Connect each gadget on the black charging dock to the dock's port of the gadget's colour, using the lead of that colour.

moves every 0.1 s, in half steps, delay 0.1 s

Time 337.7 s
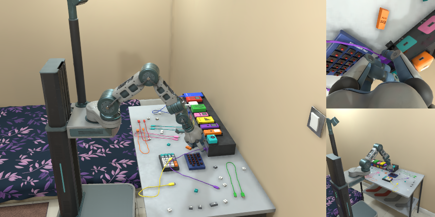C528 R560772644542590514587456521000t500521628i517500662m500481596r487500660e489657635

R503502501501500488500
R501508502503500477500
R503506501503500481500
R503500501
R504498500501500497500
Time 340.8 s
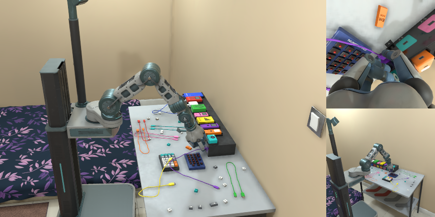C528 R561771644543589514587455521000t500521628i517500662m500481596r488500660e489657635

hold
Ri504500499r494500500
Ri509500500r491500500
hold
Ri509500499r494500500
R498500501i504500498r499500499
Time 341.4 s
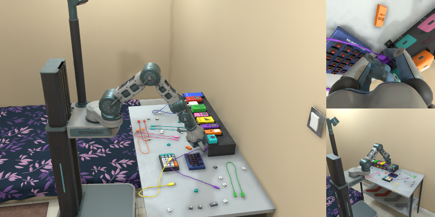C528 R562771645543589514587455521000t500521628i525500662m500481596r480500660e489657635

Ri498500497
Ri493500496r501500498
hold
hold
R490502498499504494500
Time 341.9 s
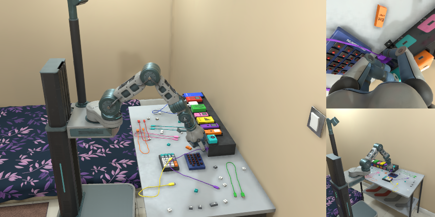C528 R562771645543589514587455521000t500521628i521500658m500481596r480500658e489657635

R481506497499506487500
R479508498499506487500e483498501
R484508498498504490500
hold
hold
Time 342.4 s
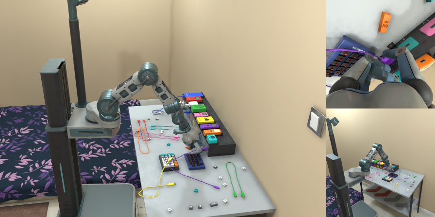C528 R558773644551585511583447518000t500521628i520500657m500481596r480500658e486656635

hold
Ri492500500r508500500
hold
Ri492500500r509500500
Ri494500500
hold
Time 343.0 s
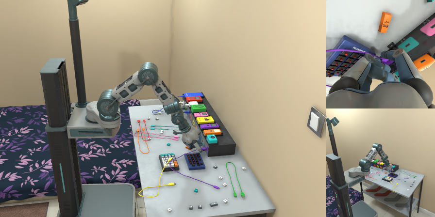C528 R558773644551585511583448518000t500521628i513500657m500481596r488500658e486656635

hold
Ri497500499r503500499
Ri496500499r504500499
Ri494500498r506500498
Rr507500497
Ri493500497r507500496
Ri493500496r508500495
R501500502502502499500
